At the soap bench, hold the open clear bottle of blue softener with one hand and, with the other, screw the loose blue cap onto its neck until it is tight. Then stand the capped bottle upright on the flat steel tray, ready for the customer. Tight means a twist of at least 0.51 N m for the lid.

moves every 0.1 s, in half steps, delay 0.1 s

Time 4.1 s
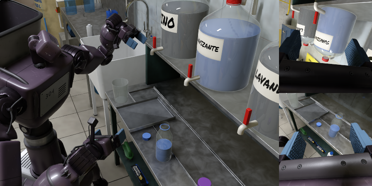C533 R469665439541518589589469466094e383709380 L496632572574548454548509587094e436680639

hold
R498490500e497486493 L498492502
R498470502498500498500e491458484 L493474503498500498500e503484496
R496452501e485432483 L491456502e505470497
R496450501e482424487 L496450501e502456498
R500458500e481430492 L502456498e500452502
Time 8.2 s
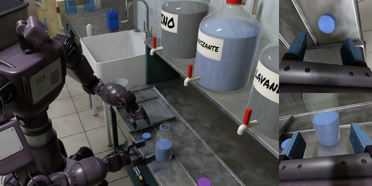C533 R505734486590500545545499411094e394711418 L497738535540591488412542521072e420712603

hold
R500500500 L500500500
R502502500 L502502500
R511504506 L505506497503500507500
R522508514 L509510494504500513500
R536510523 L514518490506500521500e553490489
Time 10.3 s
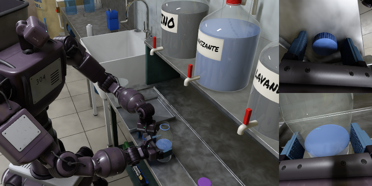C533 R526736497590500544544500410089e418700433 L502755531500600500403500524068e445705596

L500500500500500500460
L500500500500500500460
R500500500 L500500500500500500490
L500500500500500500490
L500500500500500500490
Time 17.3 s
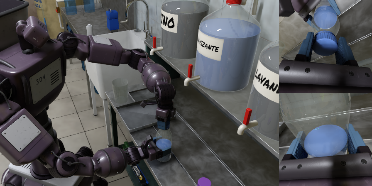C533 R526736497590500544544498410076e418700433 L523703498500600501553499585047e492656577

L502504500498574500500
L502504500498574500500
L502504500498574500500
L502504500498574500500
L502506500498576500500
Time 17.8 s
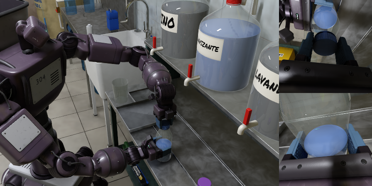C533 R526736497590500544544499410076e418700433 L523703498500600501597500525047e493652578

L502504500498576500500
L502504498498574500500
L502506498498574500500
L502506498498574500500
L500506498498574500500
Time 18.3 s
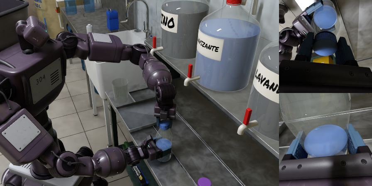C533 R526736497590500544544499410076e418700433 L524704498500600501593500463047e494649578

L500506498498574500500
L500504498498574500500
L500504498498574500500
L501506496500576500500
L501506496500574500500
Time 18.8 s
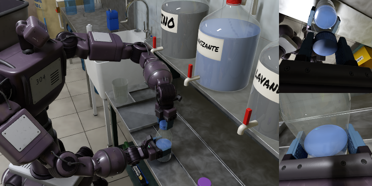C533 R526736497590500544544499410076e418700433 L524704498500600501548500412047e495647577

L500506498498566500500
L500506498498558500500
L498506498500548500500
L498506498500542500500
L498506498498540500500
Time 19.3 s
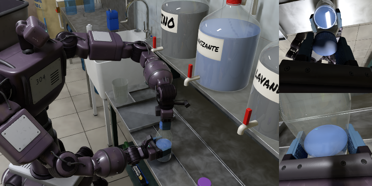C533 R526736497590500543543498410075e418700434 L524704497500600500497500400047e495645576

L500506500498538500500
L500506500500530500500
L500506500500522500500
R500500500500500500500 L500500500500494500500
hold
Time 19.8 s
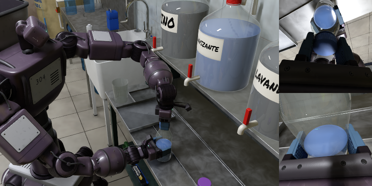C533 R526736498590500543543498410076e417701434 L524704497500600501484501401047e495645576

hold
hold
hold
R502500498500504500519
R498500498 L502500500498494500500
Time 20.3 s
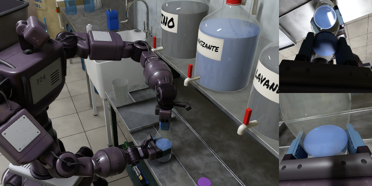C533 R526736497590500544544498410075e418700433 L524704497500600501485501401047e495645576

R482500488
R459498478
R431496465
R416486458 L500498498
R414470458 L500484500500502498500
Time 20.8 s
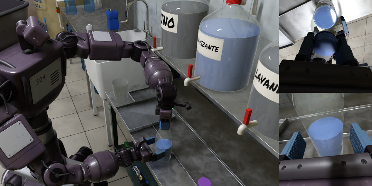C533 R511734490591501542542498409094e401709425 L525704497500600500487500401047e495645577

R421456463500498498500e375554505 L500464502
R440458473e388548544 L497440508500508500500
R459470480e415536562 L495430517500516500500
R481484490e456518541 L490434545500522500500
R494494497e488504510 L482448576500524500500
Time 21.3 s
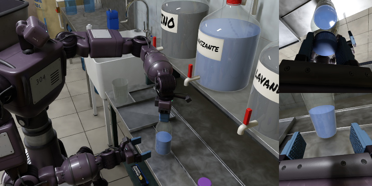C533 R499726484590501543543499410094e376721434 L523689504501600500475500403047e495637583

Re500498498 L474472595502524500500
L471492600502524500500
L471500602500526502500
R500502500 L472502605500526502500
L472500605500524500500
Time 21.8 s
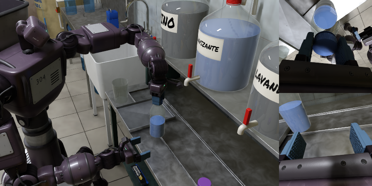C533 R499726484590500543543499410094e376720433 L516687529500600499454500411047e484630608

R498500500 L470500604500524500500
L470500604500526500500
L473502603502526500500
L476510595502522500500
L478520583500520500500
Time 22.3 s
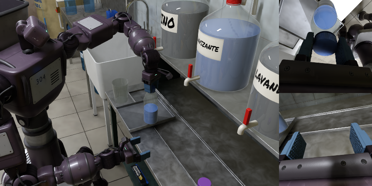C533 R499726484590500543543499410094e376720433 L508688556501600500435500424047e467620628

R500500500498502500500 L481528568500516500500
L485530550500512500500
R500502500500500500500 L490528533
L494520519
R500500498 L499510506
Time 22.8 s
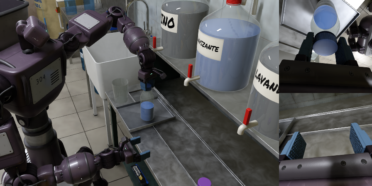C533 R499726484590501543543498410094e376720434 L504696568501600499429500430047e459616634

hold
L500496500
hold
hold
L498498500500502500500
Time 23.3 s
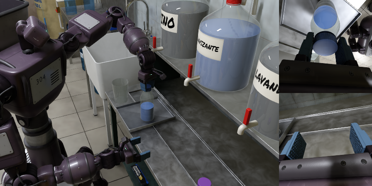C533 R499726484590501543543498410094e376720435 L504696569501600499429500430047e459616634

L502498500
L506500503
L508502503
L504504501
L500506500
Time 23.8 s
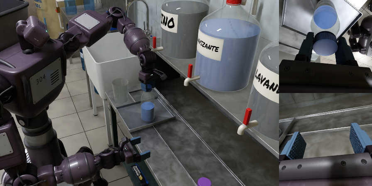C533 R499726484590501543543498410094e376720435 L506697569501600499428500431047e460617634

L500506500
L500506500
L500496500
hold
hold
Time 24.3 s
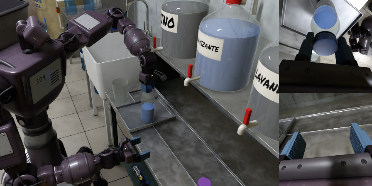C533 R499726484590501543543498410094e376720435 L506698569500600499428500431047e460617634

hold
hold
L500498500
L500500500500500500521
hold
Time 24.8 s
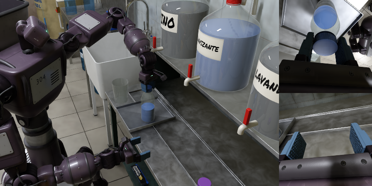C533 R499726484590501543543498410094e376720435 L506698569501600499428500431047e460618634

hold
hold
hold
hold
hold
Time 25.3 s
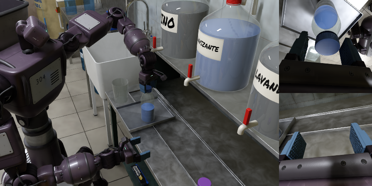C533 R499726484590501543543498410094e376720435 L506698569501600499428500431068e460617634

hold
hold
hold
hold
hold
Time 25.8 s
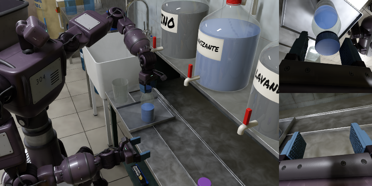C533 R499726484590501543543498410094e376720435 L506698569501600499428500431068e460617634

hold
L500482500
L498464500
L489446494501500496500
L477438490502500490500
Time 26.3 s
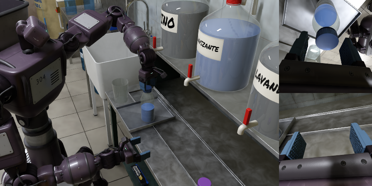C533 R499726484590501543543498410094e376720435 L505691569502600500428501431068e458614634

L461446483502500480500
L446462476503500472500
L442472473503500470500
L449476476501500474500
L464484483501500482500e491500506
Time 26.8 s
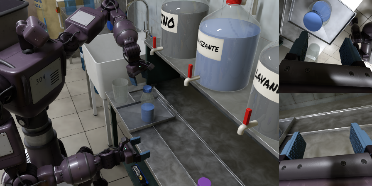C533 R499726484590500543543498410094e376720435 L491680562526596502431520431068e452606637

L479492490500500490500e495518505
L487496495499498494500e492524511
L490496498e495520505
L496496499500500498500
hold
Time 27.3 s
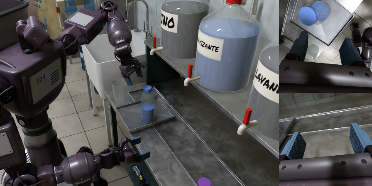C533 R499726484590500543543498410094e376720434 L488679561531595503432524431068e450610639

hold
hold
hold
hold
hold
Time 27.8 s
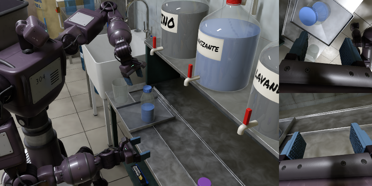C533 R499726484590501543543498410094e376720434 L488679561531595503432524431068e450610639

hold
hold
hold
hold
hold
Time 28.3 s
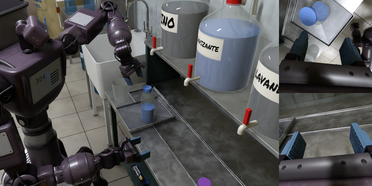C533 R499726484590501543543498410094e376720434 L488679561531595503432524431068e450610639

done
